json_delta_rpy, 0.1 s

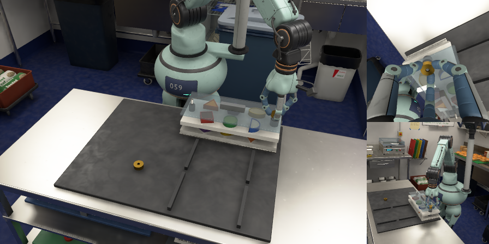R 387 398 116, 0 0 -100, 56 -83 0, 22, tips 0 -20 145, 18 7 146, -10 14 145. Base. Camera 1255 361 711, -76 -23 -61, -29 96 0

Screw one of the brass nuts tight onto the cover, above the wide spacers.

{"arm": {"position": {"x": 0.3, "y": 0.0, "z": -0.5}, "rotation": {"roll": 0.0, "pitch": 0.0, "yaw": -4.2}, "grip": 0.05, "index": {"index_x": -0.9, "index_y": 0.8, "index_z": -0.4}}}
